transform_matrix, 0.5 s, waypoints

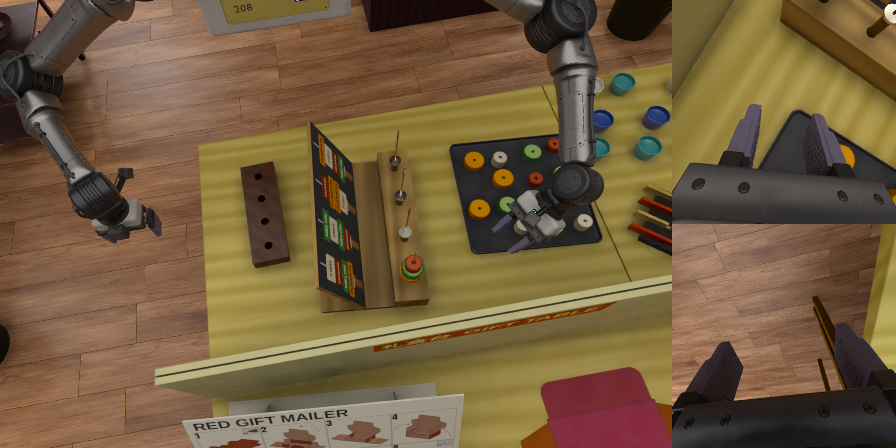R 376 -413 88, 0 0 -100, 0 100 0, 94. L 550 406 119, 22 -63 -74, -94 -34 0, 45. Base. Camera 877 36 1047, -41 1 -91, 15 99 -5
right matrix: -1.000 -0.001 0.000 0.376 -0.001 1.000 0.000 -0.413 0.000 0.000 -1.000 0.088; gripper: 0.094
left matrix: 0.251 -0.942 0.225 0.550 -0.699 -0.337 -0.631 0.406 0.670 0.001 -0.743 0.119; gripper: 0.045
base: 0.000 0.000 0.000

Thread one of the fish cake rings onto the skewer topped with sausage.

right matrix: -1.000 -0.001 0.000 0.376 -0.001 1.000 -0.001 -0.413 0.000 -0.001 -1.000 0.088
left matrix: 0.552 -0.673 0.493 0.512 -0.499 -0.740 -0.451 0.557 0.668 0.003 -0.744 0.063
